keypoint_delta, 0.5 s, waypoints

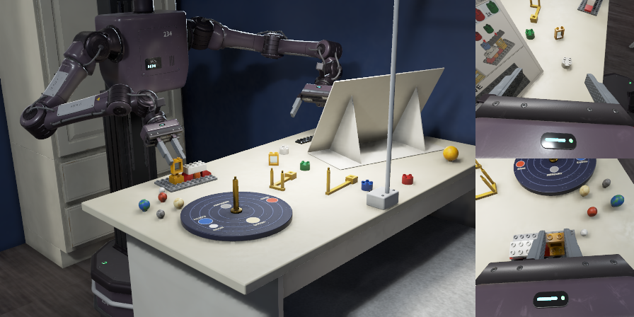R -193 525 1618, 46 65 -61, -80 1 -59, 31. L 226 492 1954, -44 57 -69, -84 0 54, 110. Base. Camera 604, -1 31 95, 100 3 0

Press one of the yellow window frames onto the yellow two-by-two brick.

R501512498476499482525499518 L500500500500499501500500501 B500500500
